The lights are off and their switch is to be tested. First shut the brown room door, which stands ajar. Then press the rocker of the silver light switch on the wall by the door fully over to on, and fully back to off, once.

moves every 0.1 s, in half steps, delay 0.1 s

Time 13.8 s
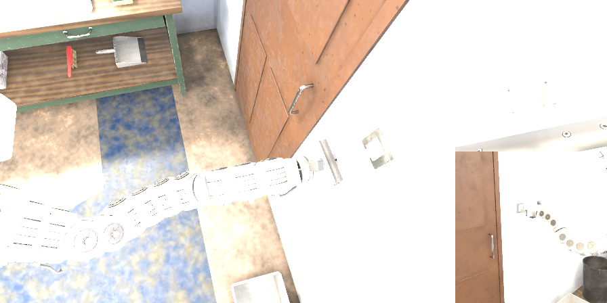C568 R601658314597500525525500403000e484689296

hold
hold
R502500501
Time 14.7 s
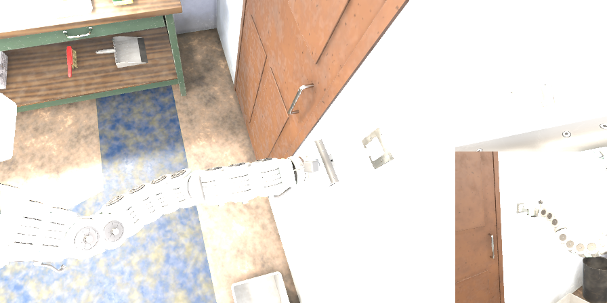C568 R597655312597500525525500403000e481689297

R503460503
R512472503
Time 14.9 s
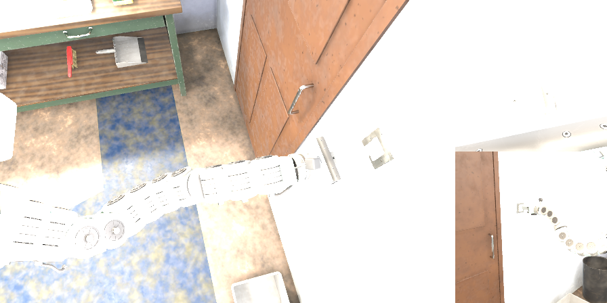C568 R597650313597500525525500403000e482686297

R515486504
R516494502
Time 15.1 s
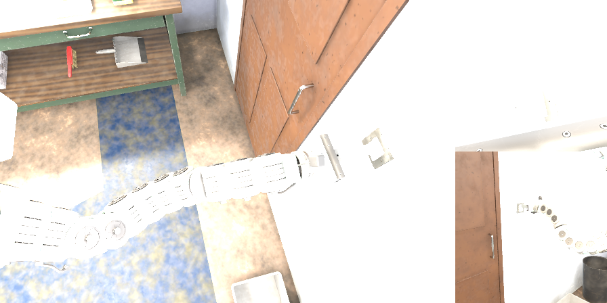C568 R598648313597500525525500403000e484684297

R512498503
R510500501
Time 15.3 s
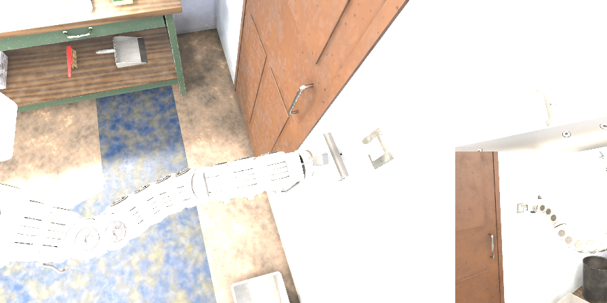C568 R600647313597500525525500403000e485683296

R508500500
R508502500
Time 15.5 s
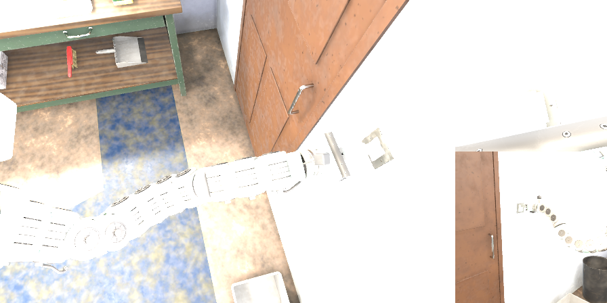C568 R600647314597500525525500403000e486682296

R508502502
R508500502
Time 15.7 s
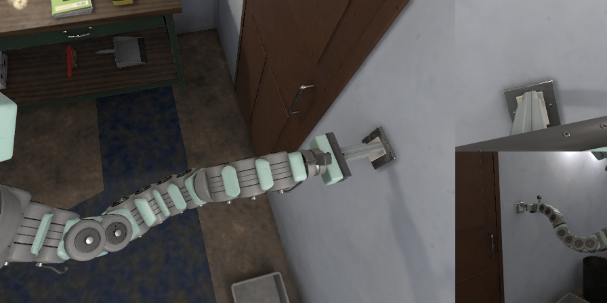C568 R601648314597500525525500403000e486682296

hold
hold
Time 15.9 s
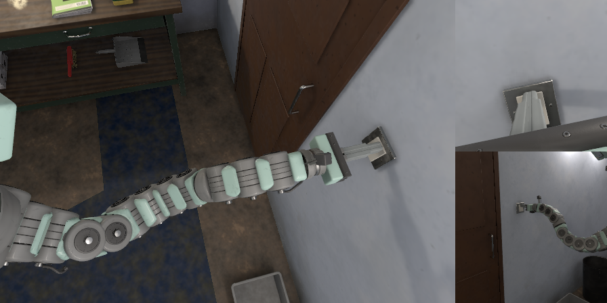C568 R601648314597500525525500403000e487682295

R502500501
R492500498501500498540
